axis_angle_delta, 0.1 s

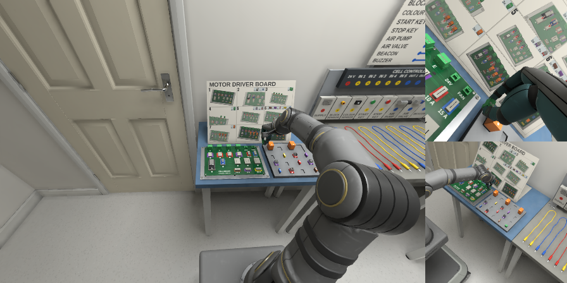R 536 -108 79, 2 0 -100, 100 7 2, 4, tips 13 28 104, 14 50 105, 6 38 52. Base. Camera 23 153 550, 74 -5 -67, -6 -100 0

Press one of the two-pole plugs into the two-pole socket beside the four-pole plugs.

position: 1.7 5.6 -1.2; rotation: 0.11 -0.13 -0.98 4.1; gripper: 0.0; thumb: 0.1 1.0 -0.3; index: 0.1 -1.0 -0.4; middle: 0.0 0.0 0.0
base: 0.0 0.0 0.0
